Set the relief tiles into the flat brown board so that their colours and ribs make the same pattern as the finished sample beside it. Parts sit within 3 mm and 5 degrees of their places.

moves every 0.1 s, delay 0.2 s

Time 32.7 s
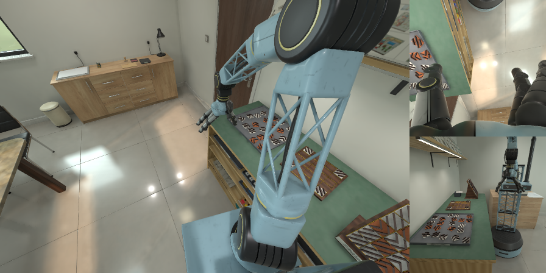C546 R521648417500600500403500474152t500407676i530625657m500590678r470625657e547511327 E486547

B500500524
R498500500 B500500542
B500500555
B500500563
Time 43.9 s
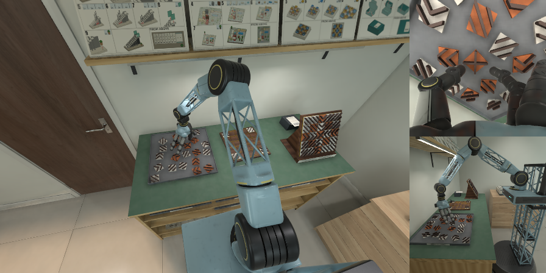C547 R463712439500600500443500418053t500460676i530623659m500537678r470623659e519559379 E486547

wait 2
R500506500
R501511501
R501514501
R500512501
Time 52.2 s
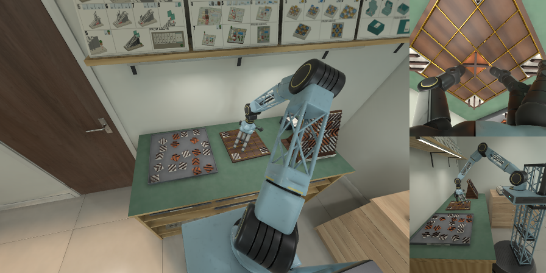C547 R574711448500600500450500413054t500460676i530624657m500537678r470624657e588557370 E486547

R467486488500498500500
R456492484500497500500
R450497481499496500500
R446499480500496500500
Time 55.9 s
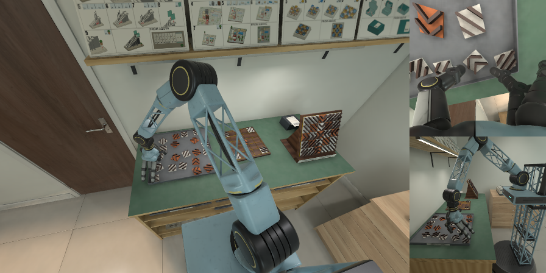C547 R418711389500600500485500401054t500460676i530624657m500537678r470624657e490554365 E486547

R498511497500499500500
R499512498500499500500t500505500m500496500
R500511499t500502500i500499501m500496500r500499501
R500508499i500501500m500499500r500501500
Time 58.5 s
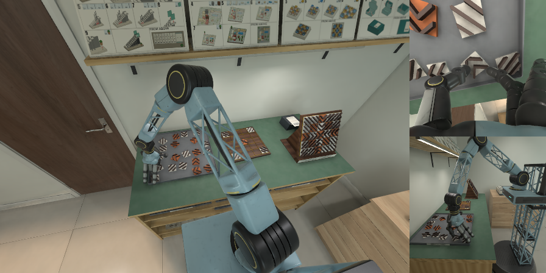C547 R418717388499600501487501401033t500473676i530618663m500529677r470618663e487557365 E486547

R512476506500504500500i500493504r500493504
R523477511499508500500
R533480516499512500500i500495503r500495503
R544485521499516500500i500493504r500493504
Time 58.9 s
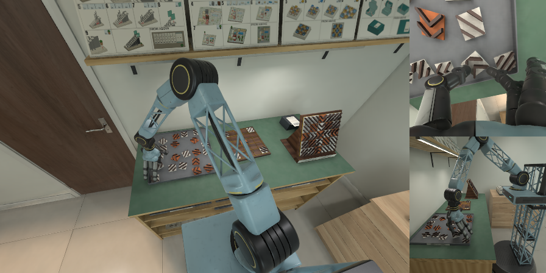C547 R421709389499600501484501401033t500473676i530607670m500529678r470607670e491552364 E486547

R550488523500518500500
R553494525500519500500
R552497525500519500500i500497501r500497501
R553500526499520499500
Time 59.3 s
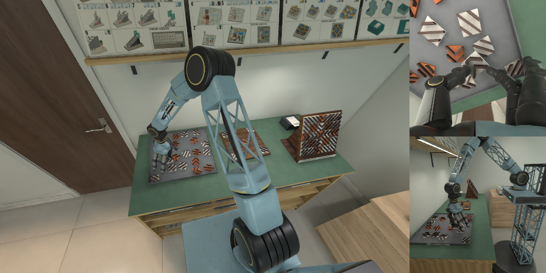C547 R439704398499600501462500408033t500473676i530601674m500529678r470601674e503545363 E486547

R553500526499519499500i500497501r500497501
R553500525500519499500i500496501r500496501
R553500525500519500500
R552500525500520500500
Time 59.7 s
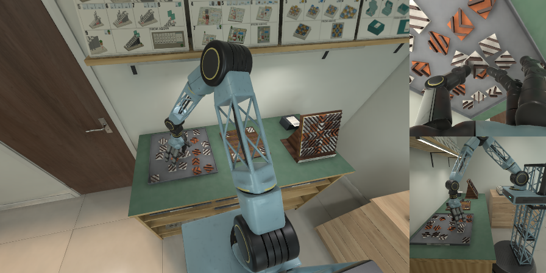C547 R460703409500600500438500422033t500473676i530597675m500529678r470597675e514542364 E486547

R553500526500519499500
R552499526500519499500
R552499525500519500500
R553500525501519500500e522500503
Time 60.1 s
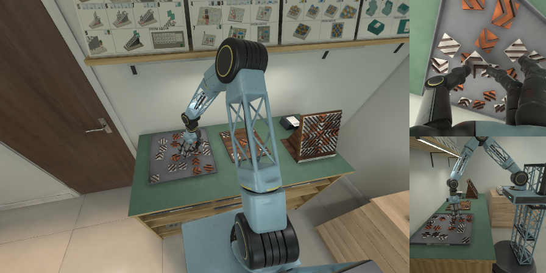C547 R481704419500600500419500441033t500473676i530594676m500529678r470594676e524541366 E486547

R553500525501519500500e520501503
R552500525500519499500e521503504
R552500526500519500500e523505506
R553500526500519500500
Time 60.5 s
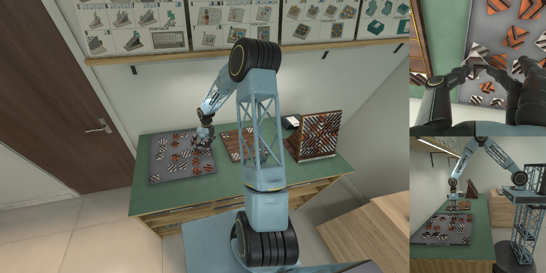C547 R502704430500600500406500466033t500473676i530594676m500529678r470594676e534541368 E486547

R553500525500520500500
R552500525500520499500
R552500526501519500500
R552499526501519500500
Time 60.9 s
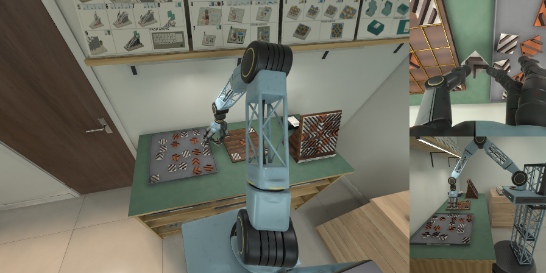C547 R524704441500600500400500493033t500473676i530594676m500529678r470594676e544544370 E486547

R553500525500519500500
R552501525500519499500
R551502525500519499500
R547502523501517500500
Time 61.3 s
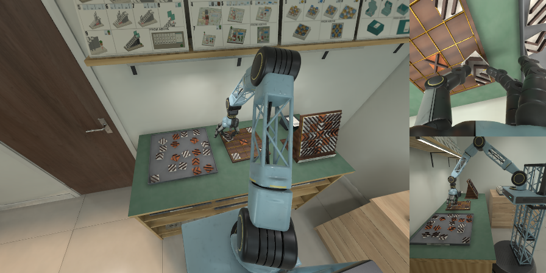C547 R545704451500600500402500520033t500473676i530594676m500529678r470594676e553548373 E486547

R542502520501515500500
R533504515501512500500
R523505512500509500500
R515507507500505500500
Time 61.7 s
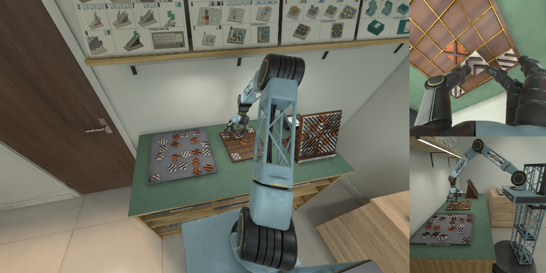C547 R563705461500600500409500543033t500473676i530594676m500529678r470594676e560554377 E486547

R509507504500503499500
R503506502
R500505501
R500504500501500500500
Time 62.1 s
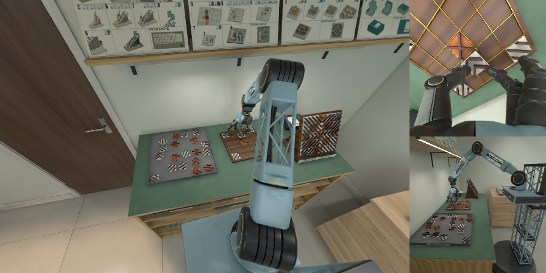C547 R569708463500600500413500549033t500473676i530594676m500529678r470594676e563558379 E486547

R501503500
hold
hold
hold
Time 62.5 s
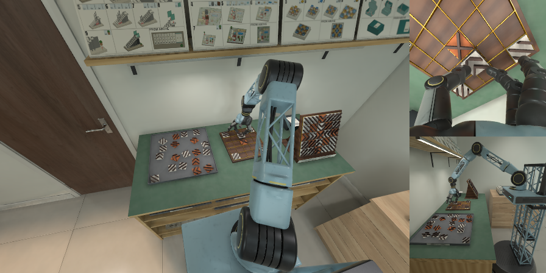C547 R569709464500600500413500549033t500473676i530594676m500529678r470594676e563559380 E486547

hold
R500504500
R500508500500501499500
R501510500
R500509500
R501508500
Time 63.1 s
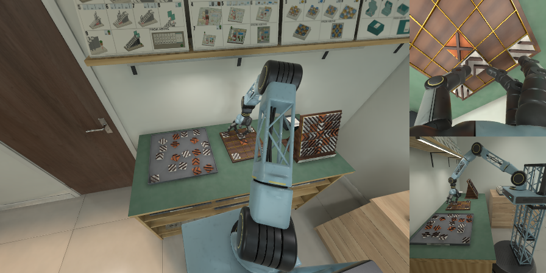C547 R570711464501600500413500550033t500473676i530594676m500529678r470594676e563560380 E486547

R501507500
R500504500
R500502500
hold
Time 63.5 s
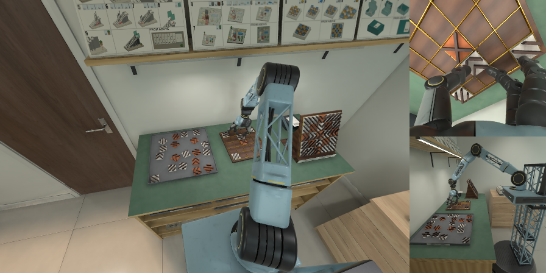C547 R570714464501600500413501550033t500473676i530594676m500529678r470594676e562562382 E486547

hold
Rt500507498i500503499m500491498r500503499
Rt500502499i500512494m500495499r500512494
R500499500t500496500i500522488m500499500r500522488
Rt500494500i500521487m500502500r500521487
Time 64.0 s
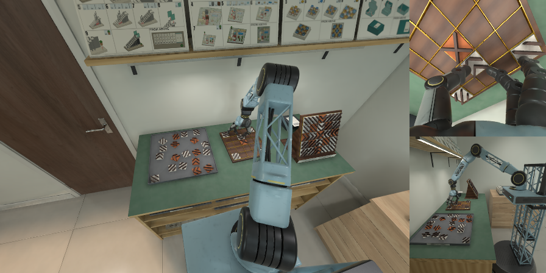C547 R570715464501600500413501550033t500473676i530595676m500529678r470595676e562563382 E486547

Rt500493500i500516489r500516489
R500498499t500496500i500511491r500511491
R500493499
R499487500
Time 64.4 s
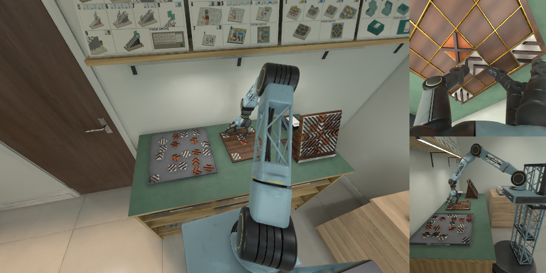C547 R570715464501600501413501550039t500468676i530618663m500530678r470618663e563563382 E486547

R494481500500498500500
R488478501500496500500
R477480502500492500500
R466487502499488500500
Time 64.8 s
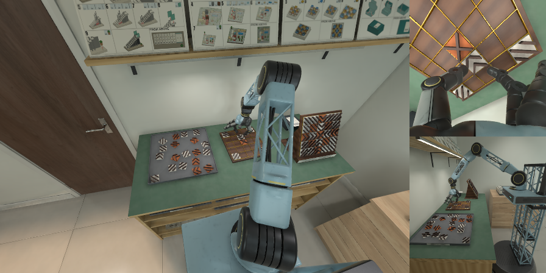C547 R569710464501600501413501549041t500467676i530624657m500531678r470624657e562560380 E486547

R455494504499483500500
R448498505500481500500
R446500504500480500500
R445500504500480500500
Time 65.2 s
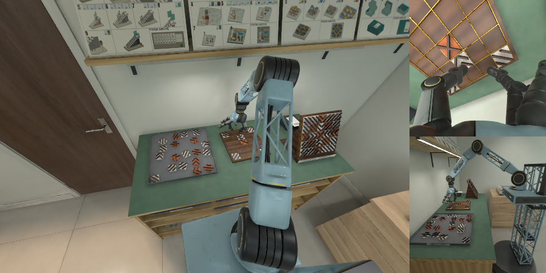C547 R556704465501600500406501534041t500467676i530625657m500531678r470625657e557556379 E486547

R445500504500480500500
R445499504500480501500
R445499504500480501500
R446500505500480500500
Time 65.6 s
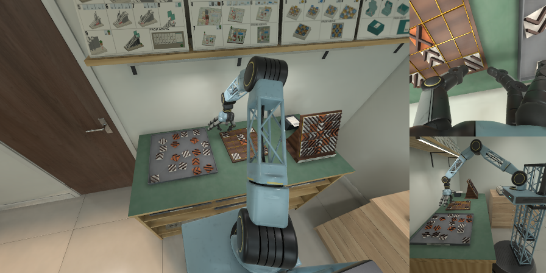C547 R534704466501600501400501507042t500467676i530625657m500531678r470625657e549557380 E486547

R445501505500480500500
R446500504500480500500
R446499504500480501500
R446499504500480501500
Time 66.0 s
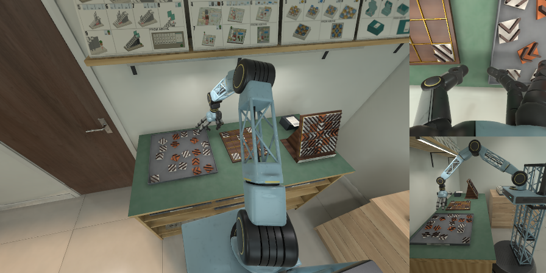C547 R512704468501600500402501478042t500467676i530625657m500531678r470625657e540560382 E486547

R445500505500481500500
R445501504500480500500
R445506504500480500500
R447510504500481500500
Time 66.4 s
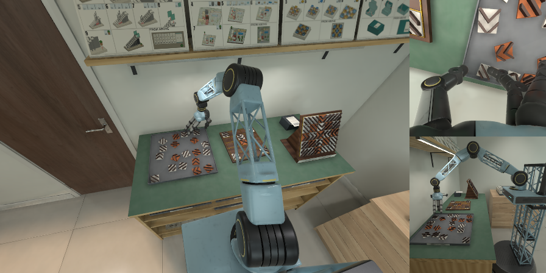C547 R490704469500600500413500452042t500467676i530625657m500531678r470625657e531566385 E486547

R450510504500482501500
R457508503500484501500
R467507503501488501500
R475509502501491500500
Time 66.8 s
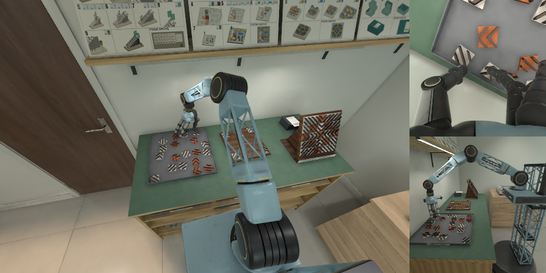C547 R468707470500600499429500430042t500467676i530625657m500531678r470625657e521575388 E486547

R484509501501494500500
R490507501
R496504500500499501500
R499502500
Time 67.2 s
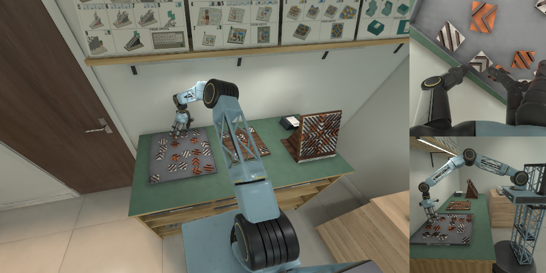C547 R457710471500600500440500420042t500467676i530625657m500531678r470625657e514582389 E486547

R501501500500500500500
hold
hold
hold
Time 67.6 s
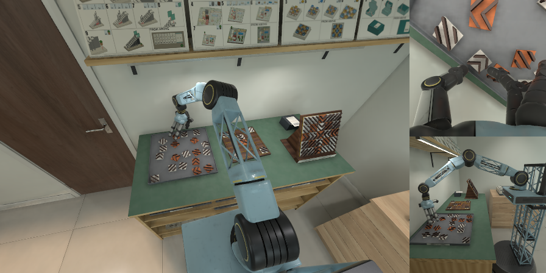C547 R456712471500600500441500420042t500467676i530625657m500531678r470625657e514583390 E486547

R499506499
R499512497
R499515497
R499512498
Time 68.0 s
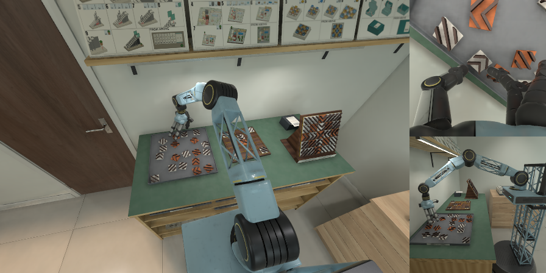C547 R456712471500600500441500420042t500467676i530625657m500531678r470625657e513584390 E486547

R500508499
R500505500
hold
hold
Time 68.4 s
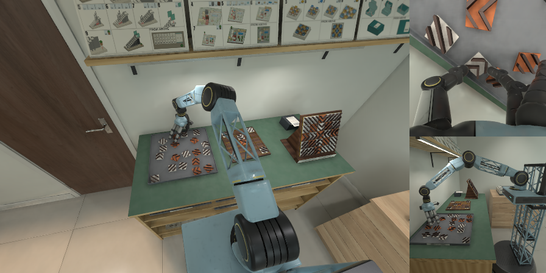C547 R455718470500600500441500420042t500467676i530625657m500531678r470625657e513586391 E486547

Rt500501500m500499500
Rt500504500m500496500
hold
Rt500504500m500496500
Rt500504500m500496500
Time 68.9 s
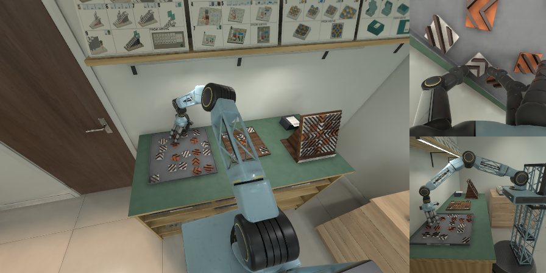C547 R455718471500600500441500420038t500468676i530625657m500529678r470625657e513586391 E486547

Rt500504500m500496500
Rt500499500m500496500
Rt500501500m500499500
Rt500504499i500498502m500495499r500498502
Rt500507498i500493506m500491497r500493506
R500500500t500509497m500488496
R500494499i500492506r500492506
R501487499i500492506r500492506
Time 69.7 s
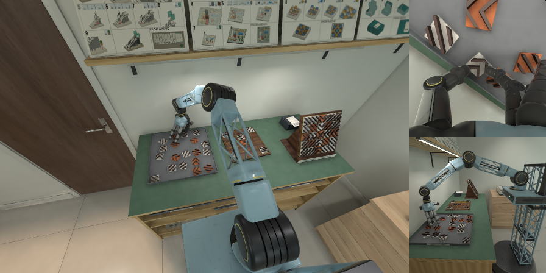C547 R455718471500600500441500420033t500470676i530623659m500526678r470623659e513586391 E486547

R506479499500502500500i500492506r500492506
R513476498500504500500t500508498i500492505r500492505
R525477497500508500500i500492505r500492505
R537480495500511500500i500492505r500492505
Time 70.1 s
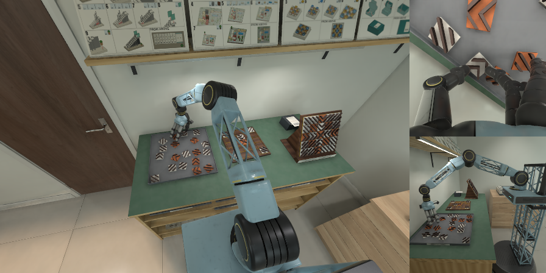C547 R456713470500600500440500420033t500470676i530613666m500527678r470613666e514583390 E486547

R548485493500514500500i500492505r500492505
R555490492500517500500i500492504r500492504
R558495491499518500500
R559498491499518500500
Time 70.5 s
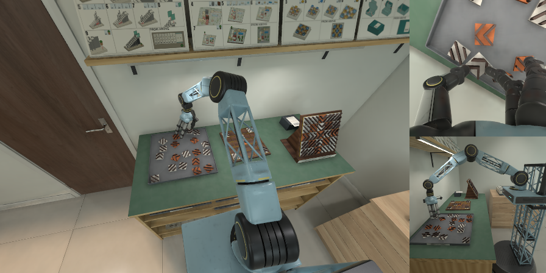C547 R470705469500600501429501430033t500470676i530603673m500526678r470603673e522571387 E486547

R559499491499518500500i500496501r500496501
R558499491499518500500
R558499491499519500500
R558500491500518500500
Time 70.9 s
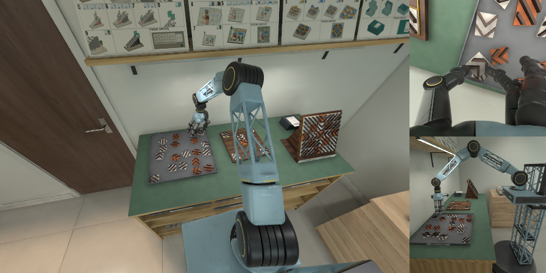C547 R493704465500600500413500450033t500470676i530597675m500526678r470597675e534562383 E486547

R559500492500518500500
R558500491499518499500
R558500492499518499500e519491492
R557500491499518500500
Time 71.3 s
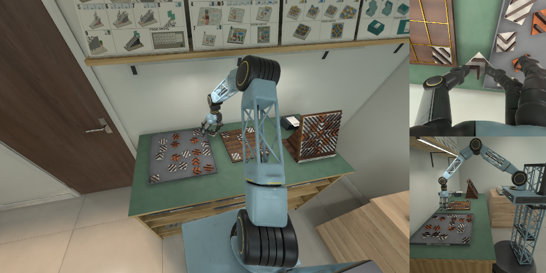C547 R517704462499600501403499474033t500470676i530594676m500526678r470594676e545556380 E486547

R558500491500518500500
R559499491500518500500
R559500491500518499500
R558500491500518499500
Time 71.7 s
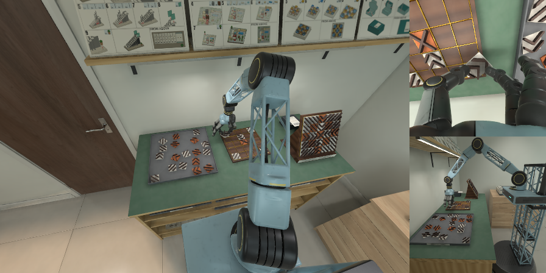C547 R541704459500600500400500500033t500470676i530594676m500526678r470594676e554553377 E486547

R558501491500518500500
R557500492500518500500
R552501492500517500500
R545502493500514500500
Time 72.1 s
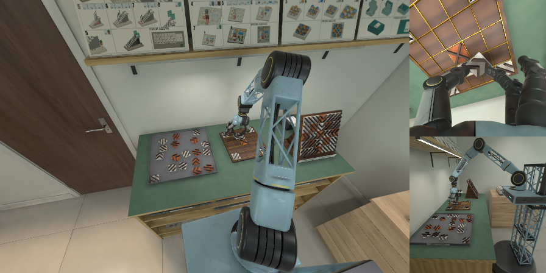C547 R565704455500600500403500525033t500470676i530594676m500526678r470594676e564551374 E486547

R535504494500511500500
R528506496500508499500
R517507498499505499500
R509507499500503500500
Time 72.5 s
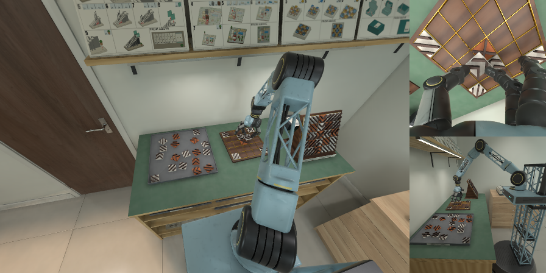C547 R584705453499600500411499545033t500470676i530594676m500526678r470594676e572552372 E486547

R504506500
R502505499
R500503500
R499502500
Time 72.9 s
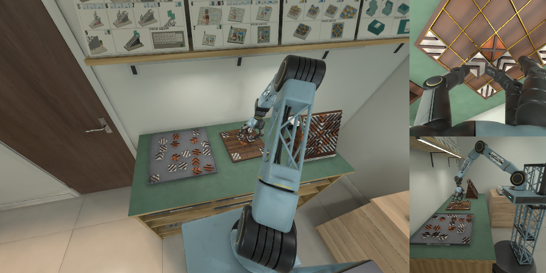C547 R589708452500600500413500550033t500470676i530594676m500526678r470594676e574554373 E486547

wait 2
R500500500
hold
R500501500
R500505500499501500500
R500509500
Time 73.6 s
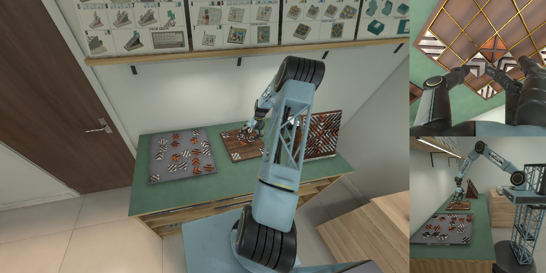C547 R589709452500600500413500549033t500470676i530594676m500526678r470594676e574555374 E486547

R500511500499501501500
R501510500
R501508500
R500507500
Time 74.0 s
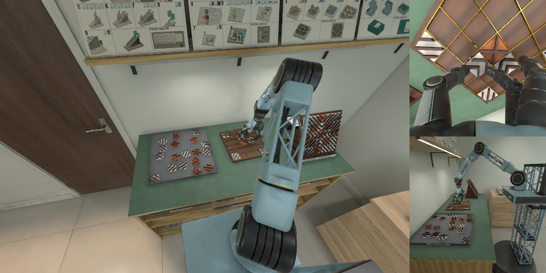C547 R589712452499600499414500550033t500470676i530594676m500526678r470594676e575557375 E486547

hold
R500502500
hold
hold
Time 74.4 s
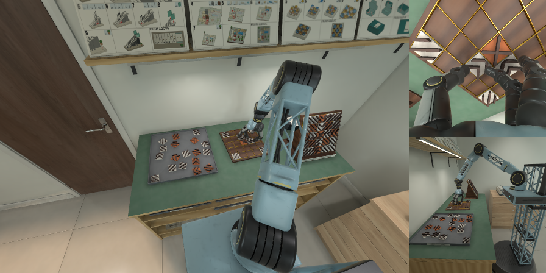C547 R589715452499600499414500551033t500470676i530594676m500526678r470594676e575559376 E486547

R500501500499500500500t500507498i500503499m500490497r500503499
Rt500503499i500512494m500496498r500512494
Rt500498500i500522488m500502500r500522488
Rt500497500i500521487m500505500r500521487
R500500500t500496500i500516489r500516489
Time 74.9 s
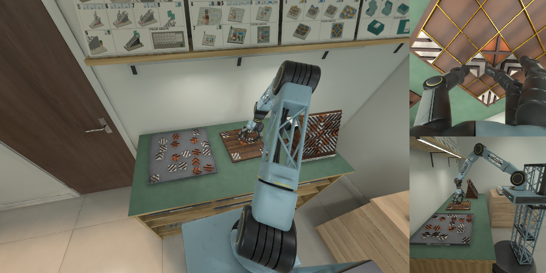C547 R589715452499600498414500551033t500470676i530598674m500526678r470598674e575559376 E486547

R500499500t500496500i500511491m500505500r500511491
R500493499t500496500m500501500
R499487499
R495480499t500500501
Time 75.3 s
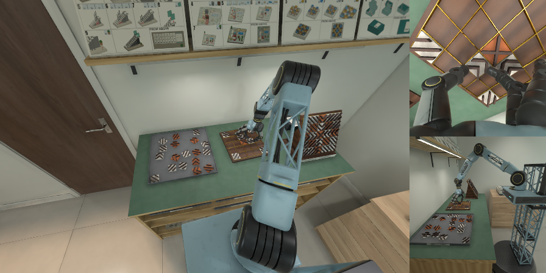C547 R589715452499600498414500551040t500468676i530621660m500531678r470621660e575559376 E486547

R488478499500499500500t500501500
R477479499500498500500
R466484497500498500500
R456491497500497500500
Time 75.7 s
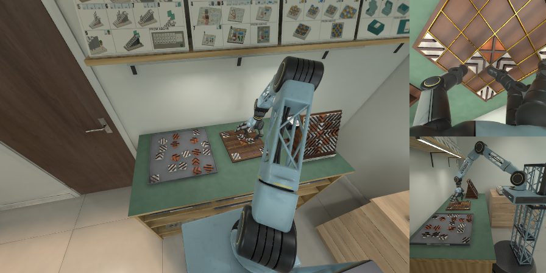C547 R587708452499600498414500550042t500466676i530624657m500531678r470624657e573554374 E486547

R450497496500497500500
R447500496500497500500
R446500495500497500500
R446500495500496500500
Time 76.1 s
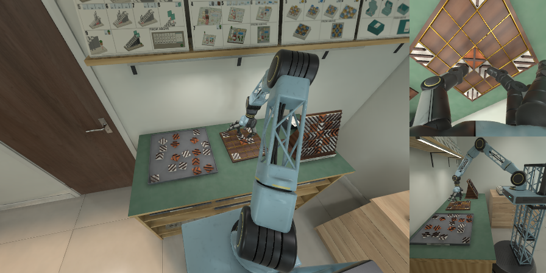C547 R570703451499600499412500547041t500467676i530624657m500531678r470624657e565549372 E486547

R447499496500496500500
R447500496500497500500
R447500495500497500500e466497500
R446500495500496500500e466497500
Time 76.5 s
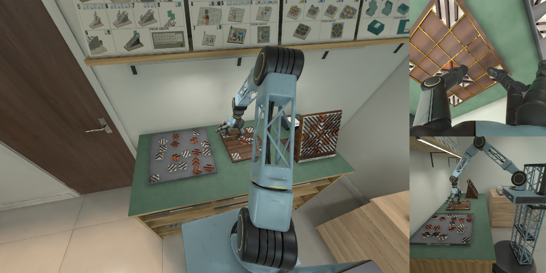C547 R549703449499600499409500543041t500467676i530624657m500531678r470624657e553547372 E486547

R446501496501496500500e469499500
R447506496501497500500
R448511495500497500500
R451511496500497500500
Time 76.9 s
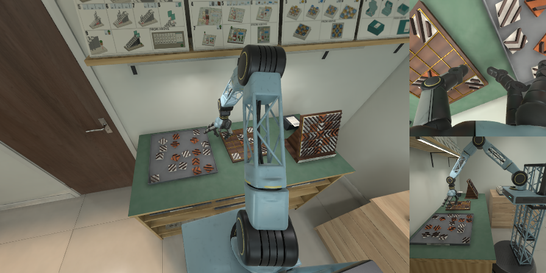C547 R527704447500600500408500538041t500467676i530624657m500531678r470624657e540546372 E486547

R457508497500497500500
R467507498
R476508498500498500500
R485509498
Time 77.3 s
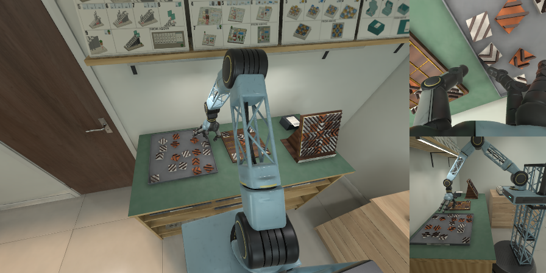C547 R507708445500600500406500534041t500467676i530624657m500531678r470624657e528549373 E486547

R491508499
hold
R499502500
hold
